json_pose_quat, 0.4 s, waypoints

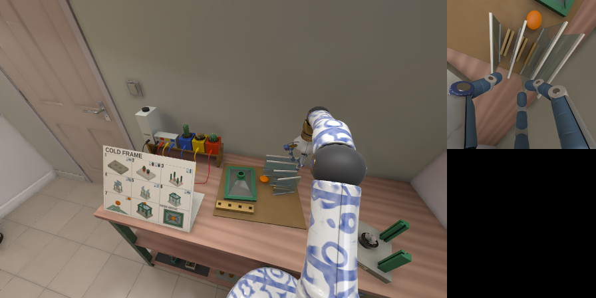R 659 -23 176, 10 2 -100, 100 1 10, 35, tips 0 -45 147, 13 8 147, -13 8 147. Base. Camera 23 172 722, 74 19 -64, 25 -97 0
{"arm": {"position": [0.659, -0.023, 0.176], "rotation": [0.029, 0.701, 0.712, 0.040], "gripper": 0.035, "thumb": [0.000, -0.045, 0.147], "index": [0.013, 0.008, 0.147], "middle": [-0.013, 0.008, 0.147]}, "base": [0.000, 0.000, 0.000]}

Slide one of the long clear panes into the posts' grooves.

{"arm": {"position": [0.687, 0.022, 0.166], "rotation": [0.042, 0.672, 0.738, 0.053], "index": [0.012, 0.007, 0.146], "middle": [-0.013, 0.008, 0.146]}}
